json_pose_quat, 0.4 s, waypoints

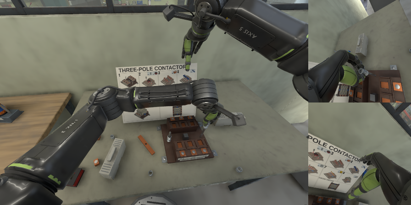R 580 -84 326, 0 0 -100, 100 0 0, 96, tips 15 -12 123, 21 106 124, 4 106 125, -13 107 122, -28 104 102. L 418 -193 138, 0 2 -100, -65 76 1, 11, tips 16 -33 124, 24 -60 125, 6 -58 125, -10 -41 59, -22 -41 53. Base. Camera 106 5 536, 71 7 -70, 9 -100 0
{"right": {"position": [0.580, -0.084, 0.326], "rotation": [0.001, -0.707, -0.707, 0.001], "gripper": 0.096, "thumb": [0.015, -0.012, 0.123], "index": [0.021, 0.106, 0.124], "middle": [0.004, 0.106, 0.125], "ring": [-0.013, 0.107, 0.122], "little": [-0.028, 0.104, 0.102]}, "left": {"position": [0.418, -0.193, 0.138], "rotation": [0.003, -0.346, 0.938, 0.008], "gripper": 0.011, "thumb": [0.016, -0.033, 0.124], "index": [0.024, -0.060, 0.125], "middle": [0.006, -0.058, 0.125], "ring": [-0.010, -0.041, 0.059], "little": [-0.022, -0.041, 0.053]}, "base": [0.000, 0.000, 0.000]}

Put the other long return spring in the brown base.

{"right": {"position": [0.580, -0.083, 0.325]}, "left": {"position": [0.418, -0.196, 0.133], "rotation": [0.003, -0.346, 0.938, 0.004], "gripper": 0.000, "thumb": [0.015, -0.038, 0.123], "index": [0.023, -0.058, 0.124], "middle": [0.006, -0.056, 0.124], "ring": [-0.010, -0.041, 0.058], "little": [-0.021, -0.041, 0.054]}}
